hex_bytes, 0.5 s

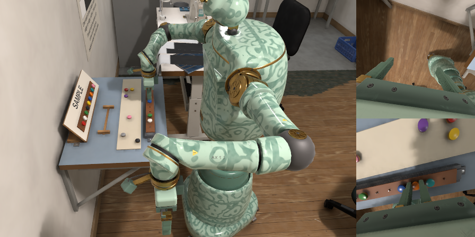R -115 822 1157, 0 100 0, -9 0 100, 19. L -14 656 421, 0 100 0, -12 0 99, 110. Base. Camera 1712, 2 64 77, 100 -3 0

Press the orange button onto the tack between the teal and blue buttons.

8017FE7857FB7F4800B16800800800800800800000800800800
